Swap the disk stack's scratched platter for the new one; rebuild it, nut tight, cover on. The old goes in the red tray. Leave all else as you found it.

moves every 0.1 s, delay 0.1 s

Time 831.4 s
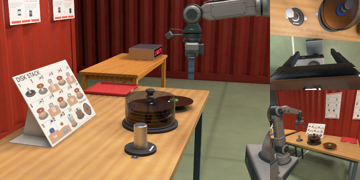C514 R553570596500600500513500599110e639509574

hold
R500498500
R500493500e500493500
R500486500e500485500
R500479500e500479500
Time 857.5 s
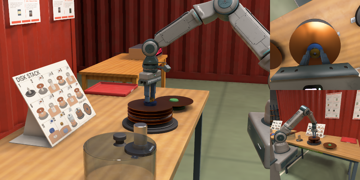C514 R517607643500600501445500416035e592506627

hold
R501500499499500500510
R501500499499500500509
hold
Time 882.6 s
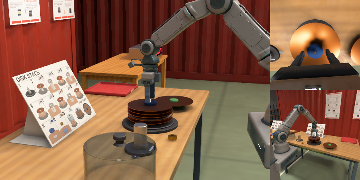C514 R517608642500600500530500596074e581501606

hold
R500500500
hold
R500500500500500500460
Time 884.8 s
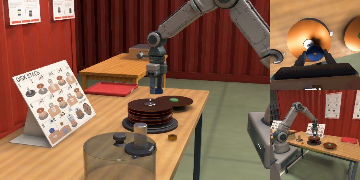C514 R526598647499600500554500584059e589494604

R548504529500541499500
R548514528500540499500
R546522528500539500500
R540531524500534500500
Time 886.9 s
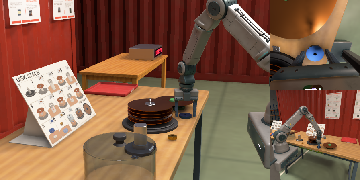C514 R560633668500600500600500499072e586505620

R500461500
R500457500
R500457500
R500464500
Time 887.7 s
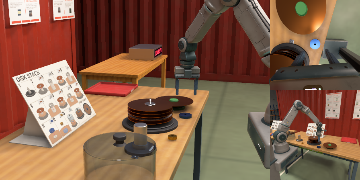C514 R560607668500600500600500499072e595492608

hold
B497500500
B487500500
B473500500
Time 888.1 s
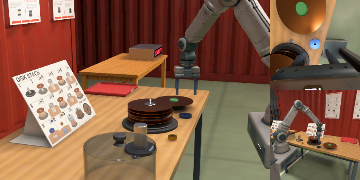C514 R560607668500600500600500499072e595492608

B459500501
B448500501
B440500501
B436500501
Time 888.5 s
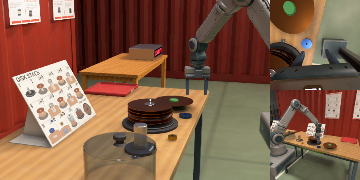C514 R575607666500600500600500499072e610492606

B435500501
B439500501
R500500500 B447500501
B457500500
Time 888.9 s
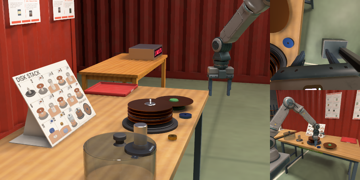C514 R601606662500600500600500499072e635492603

B470500500
B485500500
hold
hold
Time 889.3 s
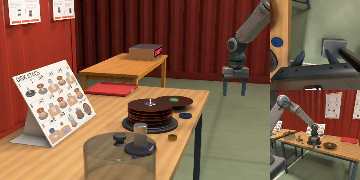C514 R614606660499600500600501499072e649492601

hold
hold
hold
hold
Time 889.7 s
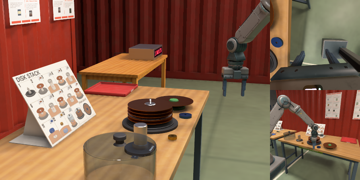C514 R614607660500600500600500499072e648492601

R490498498503506504460
R479496497506513509460
R469495495509519513460
R465495495510521515474
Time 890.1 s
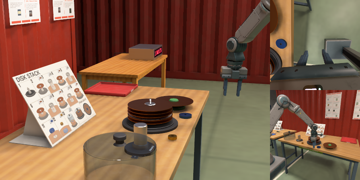C514 R609606660494600505599506491033e649491599

R462494494511522516500
R461494494511521517500
R461495493511521519500
R461496493511520520500
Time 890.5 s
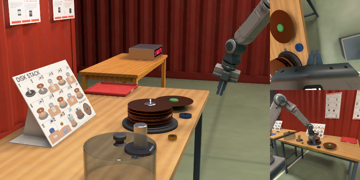C514 R594604658477594524588530465005e647489591

R461497492512518521500
R460499490512516522500
R460501488512513523500
R461504486513510524500e484513508
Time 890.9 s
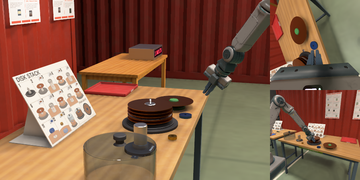C514 R578602654460579546564560452005e642491585

R464508484513503525500e479519516
R467511481514496526500
R473515480513488524500
R478518478513483521500
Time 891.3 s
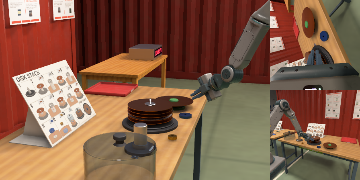C514 R563605648441552562535585462005e634498590

R482520477513480519500
R484520477513478518500
R484520477512478517500
R484519480512479516500
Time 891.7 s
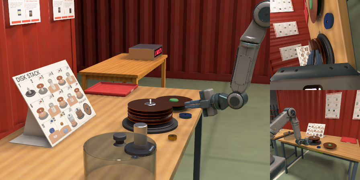C514 R555613639416522550517597485005e622514600

R481515486509485512500
R480509495506491508500
R485503499503495504500
hold
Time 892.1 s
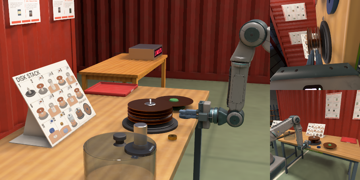C514 R547619634405501532501600500005e614531605

hold
hold
R495499501
R490499503
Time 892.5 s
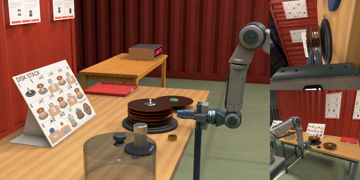C514 R546619634405500530500600501005e613533605

R486499504
R486500504499500500500
R486500504
R487500504
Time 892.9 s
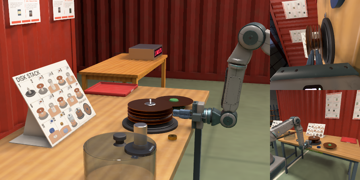C514 R541619635405500530500600501005e613533605

R484500505
R486500504
R491500503
Re498501496
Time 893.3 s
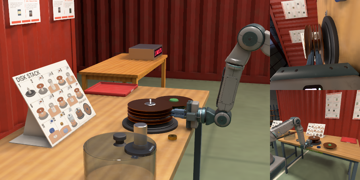C514 R535619637405500530500600500004e613535605

hold
hold
hold
R500500500500500500495
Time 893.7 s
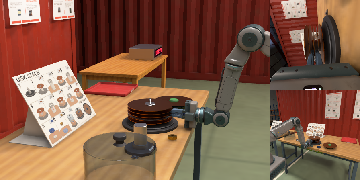C514 R534619637405500530500600500005e612535604

hold
hold
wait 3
R500492500
R500484500
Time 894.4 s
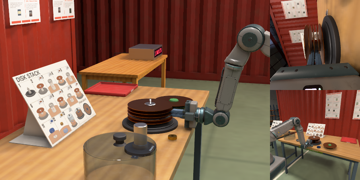C514 R534619637405500530500600501002e612535604

R500473500
R500467500
R500464500501500503500
R500466498
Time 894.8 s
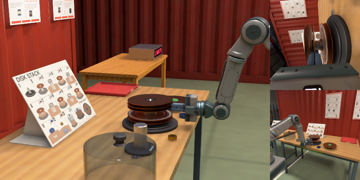C514 R534610637405502530502600500002e615526603

R499472493501500503500
R498481487501500503500
R496487477
R495490469
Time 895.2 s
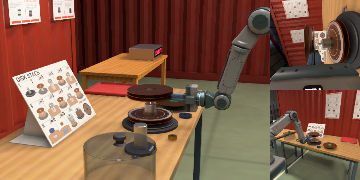C514 R534600635405501530501600500002e619518600

R494490463e497492478
R494491462
R494491461
R494493461
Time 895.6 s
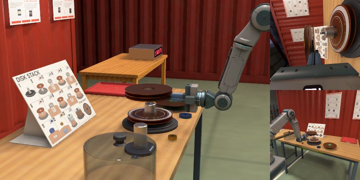C514 R531596621405501530501600500002e619514592

R494494461
R493496461
R494499461
R494501461
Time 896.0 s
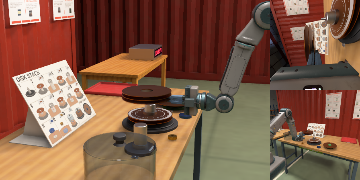C514 R529595605405500530501600500002e618513584

R494504461
R494506461501499503500
R494508462e490511478
R494510463
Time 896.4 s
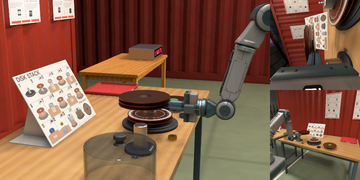C514 R526597589405500530500600500002e615515576

R494510462
R495511463
R495511466
R496510472
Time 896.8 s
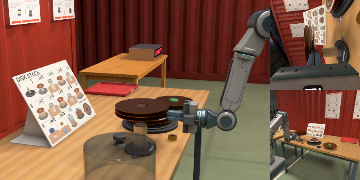C514 R523602573405499530499600500002e611521568

R497511482
R499512490
R500507497
hold
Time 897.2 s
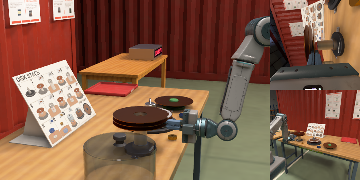C514 R522607565405499530499600500002e608526563

hold
hold
hold
hold
R500497500500501502500
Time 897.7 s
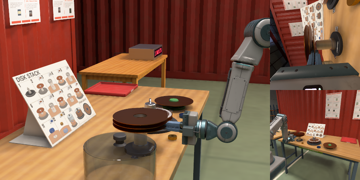C514 R522608565404499530500600500002e608527563

hold
hold
hold
hold
R501501500
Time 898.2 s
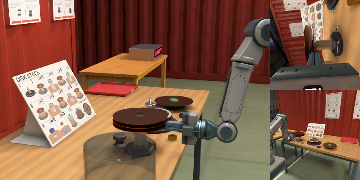C514 R522608565405500530499600500002e608527563

R502505500501499501500
R501508500
R501510501
R500515500
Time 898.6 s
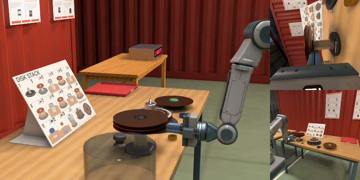C514 R522610565405499530499600501002e607528563

R500518500
R500520500
R500521500
R500520500
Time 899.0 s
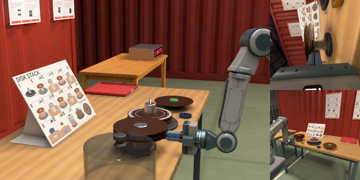C514 R522618565405500530500600500002e604535563

R500518500
R500514500
R500511500
hold
